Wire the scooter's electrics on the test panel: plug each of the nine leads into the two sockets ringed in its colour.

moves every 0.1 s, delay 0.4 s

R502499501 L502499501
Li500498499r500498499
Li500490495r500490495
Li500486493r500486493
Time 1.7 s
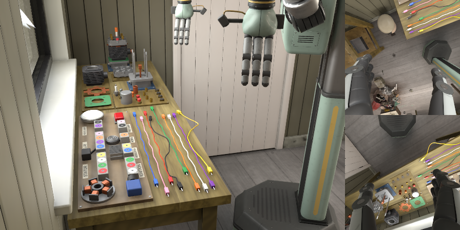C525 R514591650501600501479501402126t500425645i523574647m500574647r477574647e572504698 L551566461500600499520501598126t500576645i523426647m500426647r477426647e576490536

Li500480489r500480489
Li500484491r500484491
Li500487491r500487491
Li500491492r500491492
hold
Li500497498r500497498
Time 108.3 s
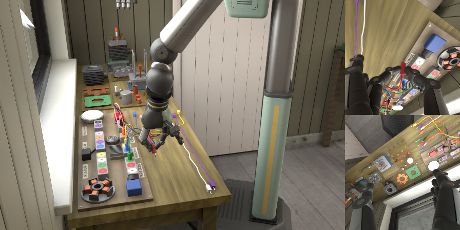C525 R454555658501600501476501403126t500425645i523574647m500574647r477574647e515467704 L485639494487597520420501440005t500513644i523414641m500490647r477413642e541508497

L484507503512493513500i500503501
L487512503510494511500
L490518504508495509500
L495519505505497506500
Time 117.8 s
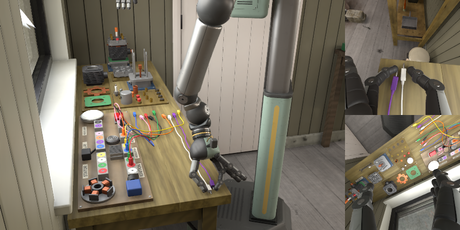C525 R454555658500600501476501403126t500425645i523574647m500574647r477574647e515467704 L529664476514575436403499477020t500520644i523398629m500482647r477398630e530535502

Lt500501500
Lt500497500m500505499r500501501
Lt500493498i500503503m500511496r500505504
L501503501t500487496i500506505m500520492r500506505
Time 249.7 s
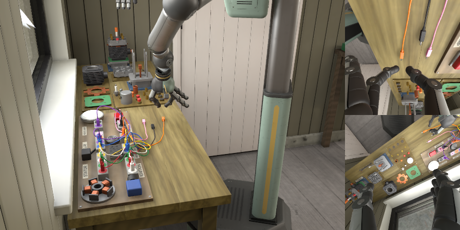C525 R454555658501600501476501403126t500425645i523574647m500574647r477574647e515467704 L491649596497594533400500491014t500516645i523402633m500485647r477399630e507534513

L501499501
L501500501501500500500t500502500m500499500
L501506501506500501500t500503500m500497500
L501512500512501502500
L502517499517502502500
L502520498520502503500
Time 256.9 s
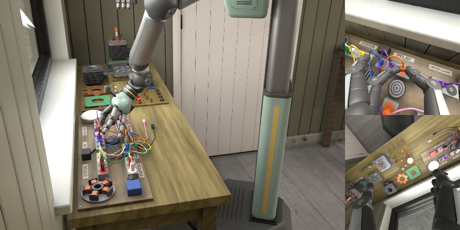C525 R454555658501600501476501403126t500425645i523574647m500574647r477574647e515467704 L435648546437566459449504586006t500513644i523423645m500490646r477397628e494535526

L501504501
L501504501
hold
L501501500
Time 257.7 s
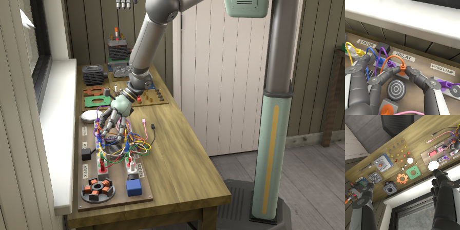C525 R454555658501600501476501403126t500425645i523574647m500574647r477574647e515467704 L435651546437566459449505586006t500513644i523423645m500490645r477397628e494538526

L502508500
L501508499
L501508499
L501510499
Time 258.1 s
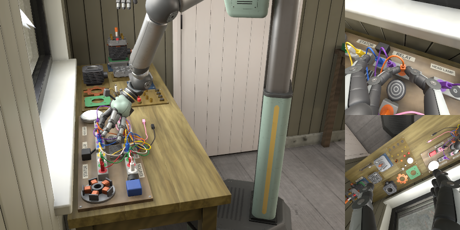C525 R454555658501600501476501403126t500425645i523574647m500574647r477574647e515467704 L435652546437566459449504586006t500513644i523423645m500490645r477397628e494538527

L501512498
L501513498e501508502
hold
L502512497
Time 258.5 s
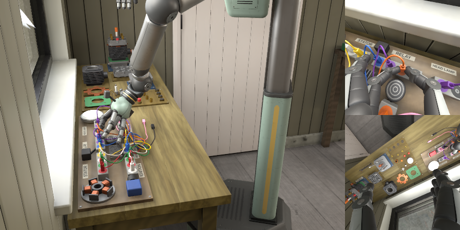C525 R455555658500600501476501403126t500425645i523574647m500574647r477574647e514467704 L435653546436566459449504586006t500513644i523423645m500489645r477397628e494539528

hold
hold
hold
L503503499
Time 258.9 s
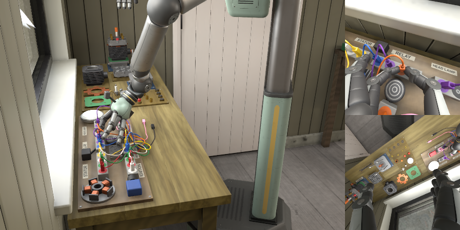C525 R455555659500600501476501403126t500425645i523574647m500574647r477574647e514467703 L435654546436565459449504586006t500512643i523423645m500488644r477397628e494541528

L503498499
L502497500
L502496500
L503496500500500500500
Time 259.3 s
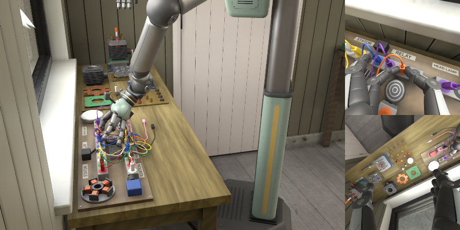C525 R455555659500600501476501403126t500425645i523574647m500574647r477574647e514468703 L435655546437566459449504586006t500512643i523423645m500488645r477397628e494541528

hold
hold
hold
L501500501
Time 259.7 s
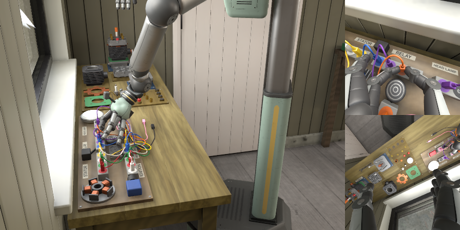C525 R454555658501600501476501403126t500425645i523574647m500574647r477574647e515467704 L435654546437566460449505586006t500513644i523423645m500489645r477397628e495540527

L501503500
L501506500
L501508500
L501511500
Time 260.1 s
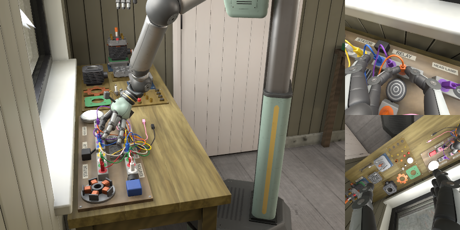C525 R454555658501600501476501403126t500425645i523574647m500574647r477574647e515467704 L435654546437567460449505586006t500513644i523423645m500489645r477397628e495540526

L501512499
L502512499
hold
hold
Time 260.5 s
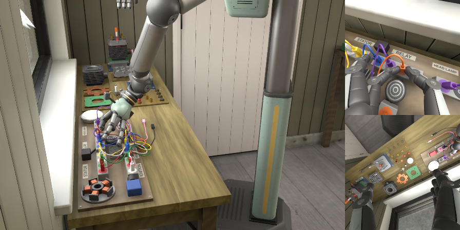C525 R455555659500600501476501403126t500425645i523574647m500574647r477574647e515467704 L435654546437566459449504586006t500513644i523423645m500489645r477397628e494541527

L503506499
L503501499
L502499499
L503499500
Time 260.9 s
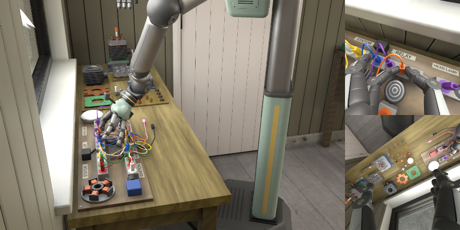C525 R455555659500600501476501403126t500425645i523574647m500574647r477574647e514467703 L434655546437565459449504586006t500512643i523423645m500488645r477397629e494541528

L503499500
hold
hold
hold
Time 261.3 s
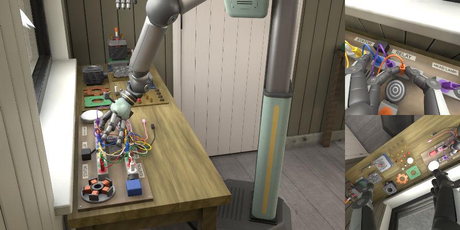C525 R454555658501600501476501403126t500425645i523574647m500574647r477574647e514468703 L435654546437566460449504586006t500512644i523423645m500489645r477397629e494540527

Lt500492497m500513495
Lt500497499m500504498
Lt500501500m500499500
L502499501
L504497502
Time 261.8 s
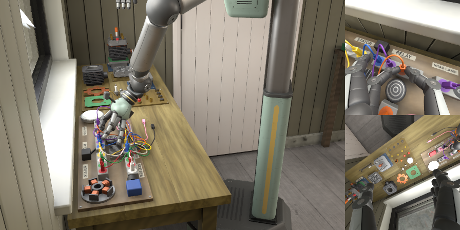C525 R454555658501600501476501403126t500425645i523574647m500574647r477574647e515467704 L435654546437566459449504586007t500513644i523423645m500488645r477397628e495540527

L509490506
L513484512501499500500
L511480518503496497500i500494497
L508479522504492493500t500501500i500489495m500500501
L505478522506488491500i500488494m500499501
L502479521510484489500i500487492m500498501
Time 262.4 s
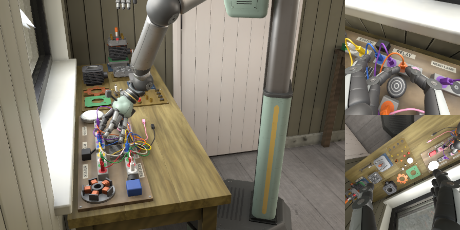C525 R454555658501600501476501403126t500425645i523574647m500574647r477574647e515467704 L438651548437567460449504586009t500515644i523423645m500488645r477398629e496539525

L500478519512480487500t500501501i500487491e482501521
L500476516515477485500t500501501i500488491e478485519
L501473515518474485500i500491493e480472512
L505474512520474486500t500501500i500494495e489469502
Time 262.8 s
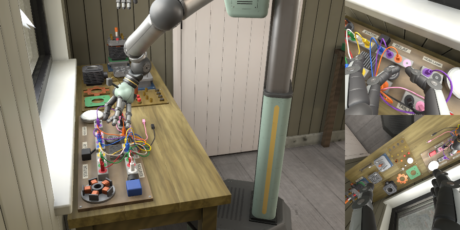C525 R454555658500600501476501403126t500425645i523574647m500574647r477574647e515467704 L440644556450576458439503579010t500515644i523413641m500487646r477398629e497543525

L509476512522474488500e497469494
L515482511523474491500m500499500e508478484
L520487511524474493500
L524493510525475495500
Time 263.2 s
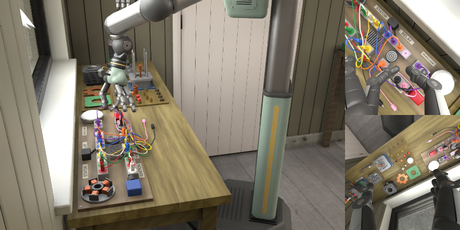C525 R454555658501600501476501403126t500425645i523574647m500574647r477574647e515467704 L441634563480592467416502555013t500516645i523400631m500486646r477397629e490538531

L527497510525475497500
L531499511524476499500
L534500514523477501500
L538505521517484502500
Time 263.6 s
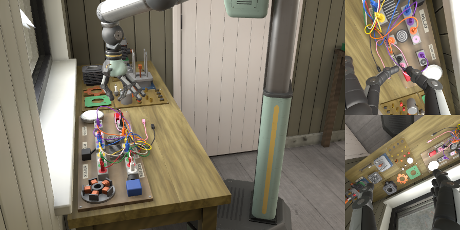C525 R454555658501600501476501403126t500425645i523574647m500574647r477574647e515467704 L448628568500600496402501519014t500517645i523398629m500485646r477397629e494529524

L541512528510491502500
L528524533504496501500
L512534532
L502537526
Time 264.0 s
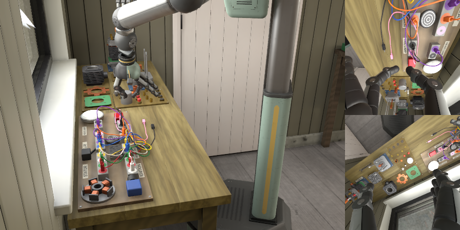C525 R454555658501600501476501403126t500425645i523574647m500574647r477574647e515467704 L461628573496596528401500485014t500517645i523398629m500485646r477397629e512528509

L499533517
L500526510
L502518505
L503510503
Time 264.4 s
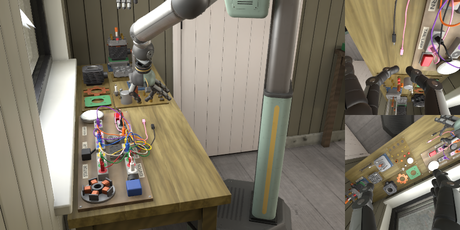C525 R454555658501600501476501403126t500425645i523574647m500574647r477574647e515467704 L471640587494594533402500480014t500517645i523398629m500485646r477397629e513532509

hold
hold
hold
L501505500506501501500t500502500m500498500
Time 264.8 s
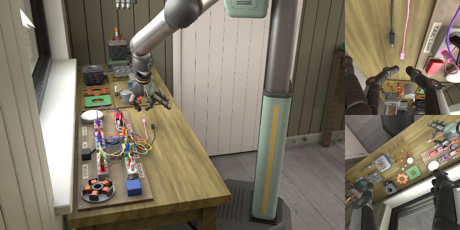C525 R454555658501600501476501403126t500425645i523574647m500574647r477574647e515467704 L471650590494594533402500480014t500517645i523398629m500485646r477397629e509539514

L502512500512502503500t500503500m500497500
L503518498517502504500e511505494
L503520499519502505500e508509498
L502521498518502505500
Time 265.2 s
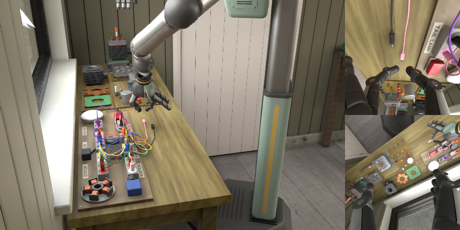C525 R454555658501600501476501403126t500425645i523574647m500574647r477574647e515467704 L471651591493594534402500480014t500517645i523398629m500485646r477397629e509540514

L501520499514502504500
L501517500508501502500
L502512501
L502506501
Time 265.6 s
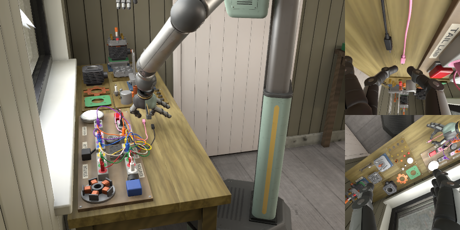C525 R454555658500600501476501403126t500425645i523574647m500574647r477574647e515467704 L471659590490582556401500483019t500519645i523398629m500482646r477397629e513542512

hold
hold
Li500501501
Lt500499501m500501501
